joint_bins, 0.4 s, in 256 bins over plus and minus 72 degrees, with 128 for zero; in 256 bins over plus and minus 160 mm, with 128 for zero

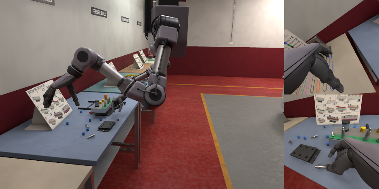R joints -32 40 97 83 -30 0, 285 -365 61, 0 66 -75, 97 -18 -16, 12, tips 15 27 124, 22 66 126, 5 44 74, -11 40 66, -27 38 59. L joints 10 30 120 26 -90 14, 498 376 336, 0 0 -100, -100 0 0, 96, tips 15 12 123, 26 -105 124, 5 -106 125, -16 -106 122, -40 -102 103. Torso joints 689. Base. Camera 260 1352 615, -9 -97 -24, -100 9 1

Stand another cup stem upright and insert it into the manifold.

131 121 124 126 126 123 32 128 128 128 128 128 128 128 128 128 128 128 128 128 128 128 128 128 128 128 128 128 255 128 128 128 128 128 128 128 128 128 128 128 128 128 128 128 128 128 128 128
